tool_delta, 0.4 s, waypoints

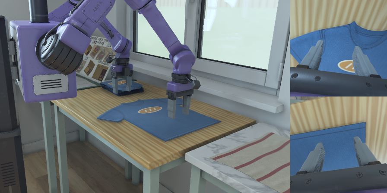R 136 372 989, 0 100 0, -78 0 -63, 64. L -102 371 1285, 0 100 0, 78 0 63, 64. Base. Camera 1243, 1 30 95, 100 -2 0

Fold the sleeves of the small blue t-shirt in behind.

R498503576500500500500 L504503577499500501500 B500500500
